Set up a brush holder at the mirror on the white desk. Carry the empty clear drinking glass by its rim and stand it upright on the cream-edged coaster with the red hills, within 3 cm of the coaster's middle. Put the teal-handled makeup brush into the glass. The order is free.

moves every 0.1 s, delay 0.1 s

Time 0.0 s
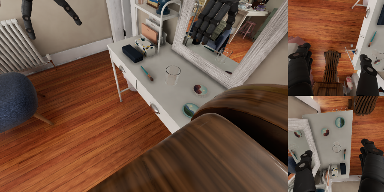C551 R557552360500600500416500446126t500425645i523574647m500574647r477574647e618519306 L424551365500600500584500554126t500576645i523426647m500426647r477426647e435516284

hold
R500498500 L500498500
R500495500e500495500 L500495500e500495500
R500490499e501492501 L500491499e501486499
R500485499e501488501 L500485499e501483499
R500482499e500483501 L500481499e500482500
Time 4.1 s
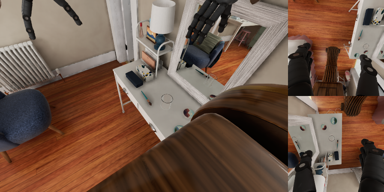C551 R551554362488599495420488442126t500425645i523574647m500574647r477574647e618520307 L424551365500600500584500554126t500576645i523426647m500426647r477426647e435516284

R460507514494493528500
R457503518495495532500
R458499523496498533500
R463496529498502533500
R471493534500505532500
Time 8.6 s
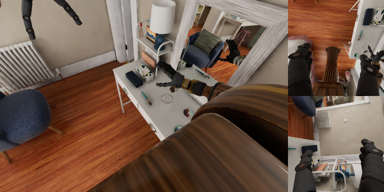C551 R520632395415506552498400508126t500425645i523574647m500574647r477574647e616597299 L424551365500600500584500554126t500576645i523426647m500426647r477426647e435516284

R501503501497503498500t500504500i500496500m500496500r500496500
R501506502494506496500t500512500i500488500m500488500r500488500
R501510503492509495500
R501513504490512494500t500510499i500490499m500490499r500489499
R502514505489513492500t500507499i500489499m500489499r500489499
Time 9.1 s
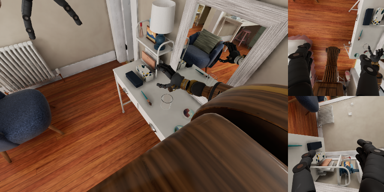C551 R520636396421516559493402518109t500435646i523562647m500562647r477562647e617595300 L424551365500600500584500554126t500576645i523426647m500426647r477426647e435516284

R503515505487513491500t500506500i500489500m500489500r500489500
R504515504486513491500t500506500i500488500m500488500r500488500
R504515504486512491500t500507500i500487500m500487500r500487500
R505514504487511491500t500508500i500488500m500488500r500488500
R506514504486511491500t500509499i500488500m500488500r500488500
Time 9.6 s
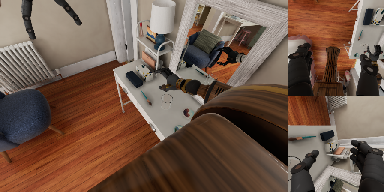C551 R523645399441544568485411544083t500444645i523545646m500545646r477544646e616596300 L424551365500600500584500554126t500576645i523426647m500426647r477426647e435516284

R506514504485510491500t500510499i500488500m500488500r500488500
R506514503485509491500t500510500i500488500m500488500r500488500
R507513503485509491500t500511500i500488500m500488500r500488500
R508513503484508491500t500511500i500488500m500488500r500489500
R507513503484507491500t500512500i500495500m500495500r500495500
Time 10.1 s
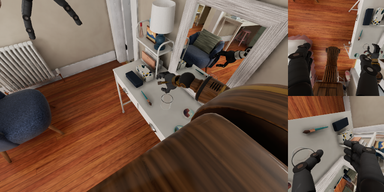C551 R527653401462570561482430569052t500457645i523527647m500527647r477527647e608606302 L424551365500600500584500554126t500576645i523426647m500426647r477426647e435516284

R507512504483507492500t500512500i500495500m500495500r500496500
R507512504482507492500t500512500i500498500m500498500
R508512504481507492500t500512500r500498500
R509513504479507491500t500506498i500496499m500496499r500496499
R511514504478508491500t500503500i500499500m500499500r500499500
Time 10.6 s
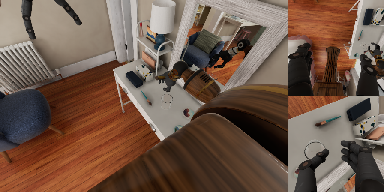C551 R531661402481591536484461590030t500473645i523521647m500521647r477522647e592616309 L424551365500600500584500554126t500576645i523426647m500426647r477426647e435516284

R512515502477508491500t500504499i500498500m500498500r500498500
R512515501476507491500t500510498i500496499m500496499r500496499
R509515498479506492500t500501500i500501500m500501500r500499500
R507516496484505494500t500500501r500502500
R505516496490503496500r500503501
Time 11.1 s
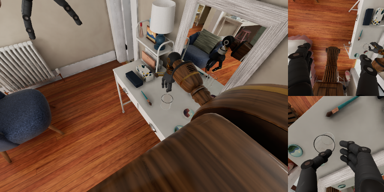C551 R537670402498600497493503600022t500479644i523519646m500519646r477518646e570618323 L424551365500600500584500554126t500576645i523426647m500426647r477426647e435516284

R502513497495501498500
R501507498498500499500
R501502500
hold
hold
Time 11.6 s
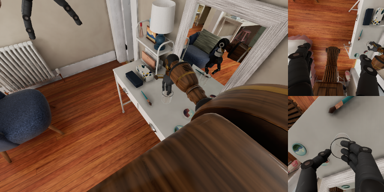C551 R538674401500599489495511599025t500478645i523521646m500521646r477521647e564617326 L424551365500600500584500554126t500576645i523426647m500426647r477426647e435516284

R501499506
R503499513
R504498519
R504498523
R504498523
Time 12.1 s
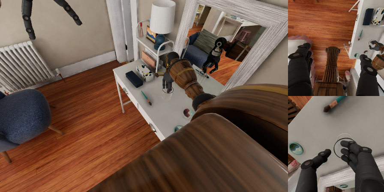C551 R539674407500599489495511599025t500478645i523521646m500521646r477521647e561614329 L424551365500600500584500554126t500576645i523426647m500426647r477426647e435516284

R504498519
R503500512
R502501507
R501501503
hold
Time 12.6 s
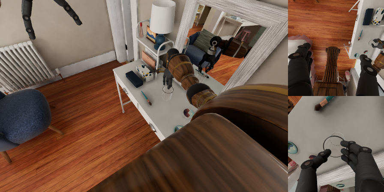C551 R541674415500599489495511599025t500478645i523521646m500521646r477521647e554607337 L424551365500600500584500554126t500576645i523426647m500426647r477426647e435516284

hold
R500499501500497499500
R499498503501494498500
R497497504502490497500
R496498505502487496500
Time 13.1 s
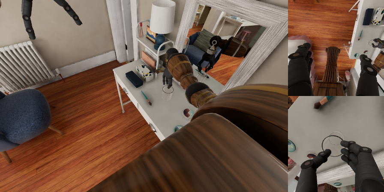C551 R540674416503600491489510599025t500478645i523521646m500521646r477521647e553607337 L424551365500600500584500554126t500576645i523426647m500426647r477426647e435516284

R495497506501485495500
R495496506501484495500
R495496507502484495500
R495497507502484495500
R496497506502486495500
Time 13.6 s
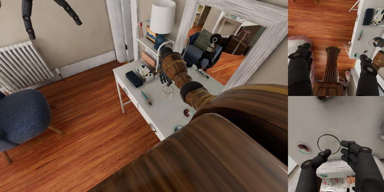C551 R538673420514599496462509592025t500478645i523521646m500521646r477521647e548606338 L424551365500600500584500554126t500576645i523426647m500426647r477426647e435516284

R497498505501488496500
R498500503501491497500
R498502502501494498500
R499502501500497499500
R500500500
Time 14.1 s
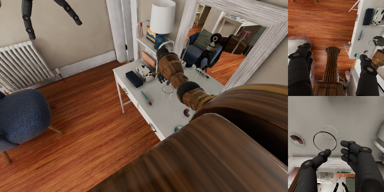C551 R537673422520598501446510584025t500478645i523521646m500521646r477521647e544606338 L424551365500600500584500554126t500576645i523426647m500426647r477426647e435516284

hold
hold
R499504498
R499509496
R499515496
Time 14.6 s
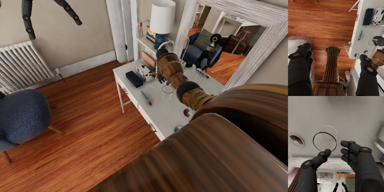C551 R536674422520598501446510584025t500478645i523521646m500521646r477521647e544606338 L424551365500600500584500554126t500576645i523426647m500426647r477426647e435516284

R499518498t500504500i500497500m500497500r500495500
R499518499t500505500i500496500m500496500
R500515500t500505500i500496500m500496500r500495500
R501510500t500505500i500496500m500496500r500494500
R500505500t500505500i500496500m500496500r500495500
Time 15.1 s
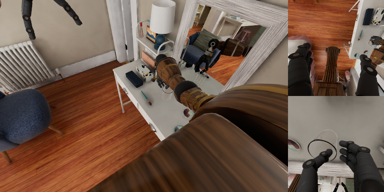C551 R536683421520598500446511584017t500482645i523517646m500517646r477516647e541606339 L424551365500600500584500554126t500576645i523426647m500426647r477426647e435516284

Rt500505500i500496500m500496500r500494500
R500500500t500505500i500496500m500496500r500494500
Rt500505500i500496500m500496500r500494500
Rt500505500i500496500m500496500r500494499
Rt500505500i500496500m500496500
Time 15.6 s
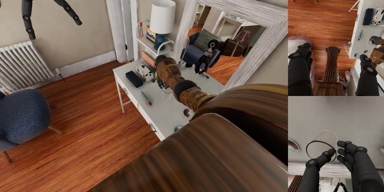C551 R536684421520598501446510584005t500489645i523511646m500511646r477508647e541605339 L424551365500600500584500554126t500576645i523426647m500426647r477426647e435516284

Rt500501500i500496500m500496500r500497500
Rt500499500i500496500m500495500
Ri500495500m500501500
Rt500510495i500497498m500496498r500496498
Rt500520490i500493496m500492496r500492496
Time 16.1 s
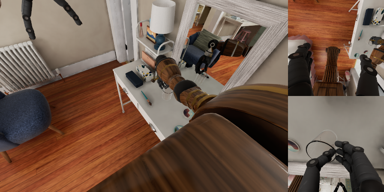C551 R536684421520598501446510584002t500489645i523505646m500509647r477504647e541605339 L424551365500600500584500554126t500576645i523426647m500426647r477426647e435516284

Rt500525486i500491495m500487494r500489494
Rm500486494
R500497500t500521488m500485493r500490495
R500494500
R500490500i500491496
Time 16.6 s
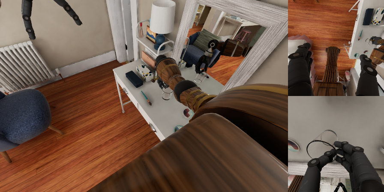C551 R536684421520598501446510584000t500494644i523504645m500509646r477501645e541605339 L424551365500600500584500554126t500576645i523426647m500426647r477426647e435516284

R500487499
R500485499
R500487499
R500492500
hold
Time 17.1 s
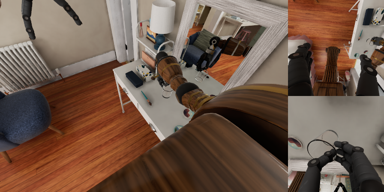C551 R536678421520598501446510584000t500494644i523504645m500509646r477501645e543607338 L424551365500600500584500554126t500576645i523426647m500426647r477426647e435516284

R500498500
hold
R501498499
R503497496500501499500
R506496494500503500500
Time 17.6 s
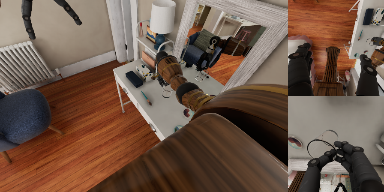C551 R537678421520598501446510584000t500494644i523504645m500509646r477501645e543607338 L424551365500600500584500554126t500576645i523426647m500426647r477426647e435516284

R511495490499505500500
R517494485499506500500
R523494479499508500500
R528494475499510500500
R532495472499512500500
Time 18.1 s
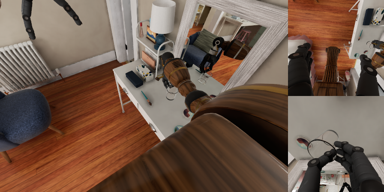C551 R545675413520598498457511589000t500494644i523504645m500509646r477501645e553613332 L424551365500600500584500554126t500576645i523426647m500426647r477426647e435516284

R534496469499513501500
R535497468499513501500
R536498468499513500500
R536501468498513500500i500490495m500484492r500492496
R535503470498513501500
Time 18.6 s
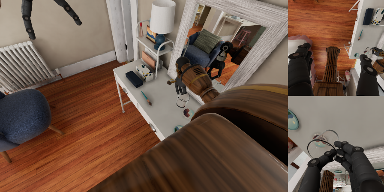C551 R564675396518598493479511597000t500493644i523504645m500509646r477501645e579616320 L424551365500600500584500554126t500576645i523426647m500426647r477426647e435516284

R530505474499512501500
R523506479499509500500
R515508486499505500500
R507508493
R502505498
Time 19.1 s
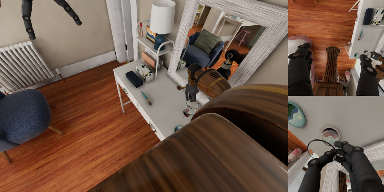C551 R577679385516598489495512599000t500493644i523504645m500509646r477501645e597609312 L424551365500600500584500554126t500576645i523426647m500426647r477426647e435516284

hold
hold
hold
hold
R499500500
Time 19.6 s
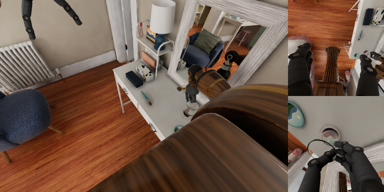C551 R577680384516598489495512599000t500493644i523504645m500509646r477501645e597610311 L424551365500600500584500554126t500576645i523426647m500426647r477426647e435516284

R497502501
R497503501
R499503500
R500504500
R500504500
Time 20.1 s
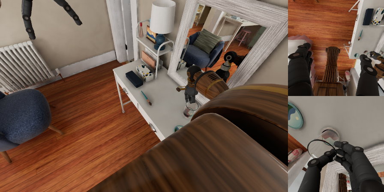C551 R576682385516598488495513599000t500493644i523504645m500509646r477501645e596611311 L424551365500600500584500554126t500576645i523426647m500426647r477426647e435516284

R499504500
R500504499
R500505499
R500499500
hold
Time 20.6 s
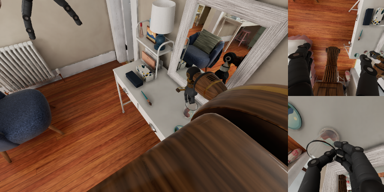C551 R576683386516598489495512599000t500494644i523504645m500508646r477501645e594612312 L424551365500600500584500554126t500576645i523426647m500426647r477426647e435516284

hold
hold
hold
hold
R500500499t500517491i500492496m500486494r500494497
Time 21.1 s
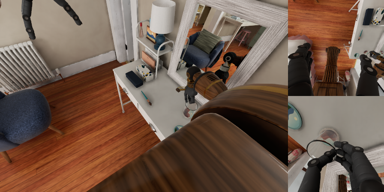C551 R576683385516598488495513599000t500494644i523504645m500509646r477501645e594612312 L424551365500600500584500554126t500576645i523426647m500426647r477426647e435516284

R501501499t500507497i500496499m500494498r500497499
Rt500499500i500501500m500501500r500501500
R500498499t500498500i500502500m500502500r500502500
R500490499t500497500i500503500m500503500r500503500
R498480501501501500500t500497500i500504500m500503500r500504500
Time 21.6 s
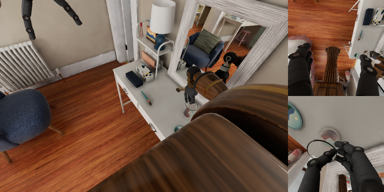C551 R576682385516598488495513599002t500491644i523506645m500511646r477503646e595612312 L424551365500600500584500554126t500576645i523426647m500426647r477426647e435516284

R488474503502506501500t500489500i500512500m500510500r500515500
R476474505503513502500t500484500i500517501m500515500r500516500
R462485509503519503500i500515501m500511500r500517501
R452498512504523503500
R448505514504524503500t500495500
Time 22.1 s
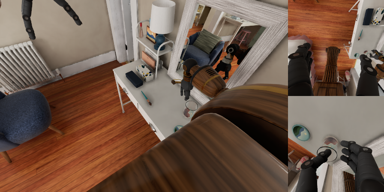C551 R563672388510599490517508598029t500477645i523522646m500524646r477520646e593611315 L424551365500600500584500554126t500576645i523426647m500426647r477426647e435516284

R448507514504524503500
R449508512504524502500
R449509512504524501500r500501500
R449510512504524501500
R449511512504523501500
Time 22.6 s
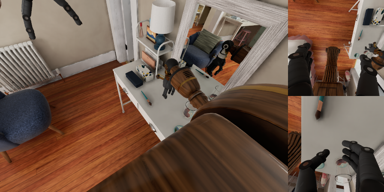C551 R535677396503600494559503581034t500474645i523525646m500525647r477524646e568621319 L424551365500600500584500554126t500576645i523426647m500426647r477426647e435516284

R449513511503523501500
R451515510503523501500
R459518508503519501500
R469520506503514500500
R482519503502508500500
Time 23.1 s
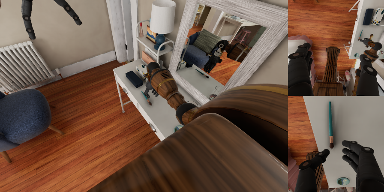C551 R510685401500600498586501551034t500473645i523525646m500525647r477525646e544622323 L424551365500600500584500554126t500576645i523426647m500426647r477426647e435516284

R493515501501504500500
R499508500501501500500
R500502500
hold
hold
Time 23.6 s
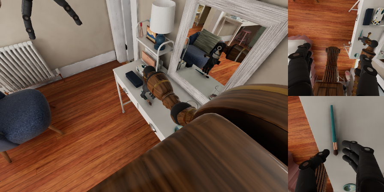C551 R506691402500600500588500547034t500473645i523525646m500525647r477525646e538622323 L424551365500600500584500554126t500576645i523426647m500426647r477426647e435516284

R500504498
R500509498
R500513498
R500513499
R500511499
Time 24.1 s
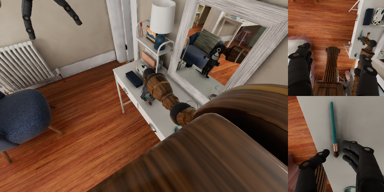C551 R506695401500600500588500547034t500473645i523525646m500525647r477525646e538622323 L424551365500600500584500554126t500576645i523426647m500426647r477426647e435516284

R499508500
hold
hold
hold
R501501499
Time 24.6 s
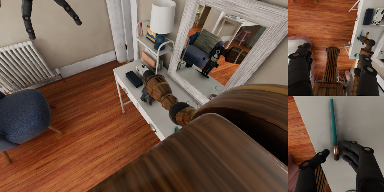C551 R506698401500600500588500547034t500473645i523525646m500525647r477525646e536621323 L424551365500600500584500554126t500576645i523426647m500426647r477426647e435516284

R501503499
R500505500
R500505500
R500505500
R500505499
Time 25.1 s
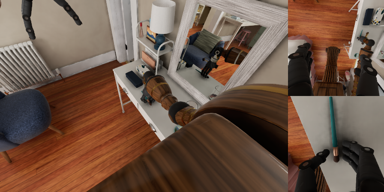C551 R506701401500600500588500547034t500473645i523525646m500525647r477525646e536621324 L424551365500600500584500554126t500576645i523426647m500426647r477426647e435516284

R500504500
R500505499
R500500500
hold
hold
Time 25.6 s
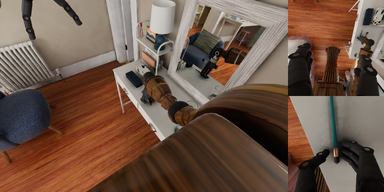C551 R506702401500600500588500547034t500474644i523525646m500525646r477525646e535621324 L424551365500600500584500554126t500576645i523426647m500426647r477426647e435516284

hold
hold
hold
R501500499i500499500m500499500r500499500
R501501499t500504500i500496500m500496500r500496500
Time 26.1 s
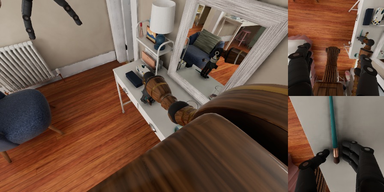C551 R506702401500600500588500547034t500474644i523525646m500525646r477525646e535621324 L424551365500600500584500554126t500576645i523426647m500426647r477426647e435516284

hold
Ri500496500m500496500r500496500
Rt500504500i500496500m500496500r500496500
Rt500504500i500496500m500496500r500496500
Ri500496500m500496500r500496500
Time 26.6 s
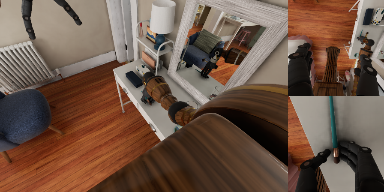C551 R506702401500600500588500547025t500477644i523519646m500520646r477519646e536621324 L424551365500600500584500554126t500576645i523426647m500426647r477426647e435516284

Rt500504500i500496500m500496500r500496500
Rt500504500i500496500m500496500r500496500
Ri500496500m500496500r500496500
R501498500t500499500i500496500m500496500r500496500
R501494500i500501500m500495500r500501500
